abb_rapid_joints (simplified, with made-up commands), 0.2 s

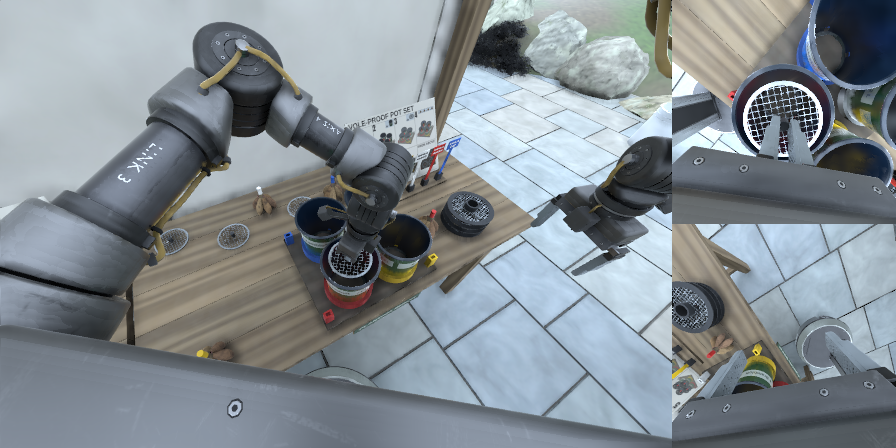R joints 125 -8 131 115 45 17 58, 461 -410 316, 0 0 -100, -94 -34 0, 110. L joints 101 -7 -117 102 -69 4 83, 438 18 210, 6 14 -99, 92 -40 0, 13. Torso joints 823. Base. Camera 123 10 751, 60 9 -80, 14 -99 0
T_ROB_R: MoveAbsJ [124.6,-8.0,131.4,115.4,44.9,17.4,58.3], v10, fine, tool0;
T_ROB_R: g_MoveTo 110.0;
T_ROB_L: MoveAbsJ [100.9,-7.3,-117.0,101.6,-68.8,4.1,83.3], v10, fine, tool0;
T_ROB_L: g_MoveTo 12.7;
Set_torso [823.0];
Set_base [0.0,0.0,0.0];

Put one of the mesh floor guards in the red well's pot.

T_ROB_L: MoveAbsJ [96.9,-8.6,-119.6,98.3,-67.9,1.4,81.7], v200, fine, tool0;
T_ROB_L: g_MoveTo 0.0;
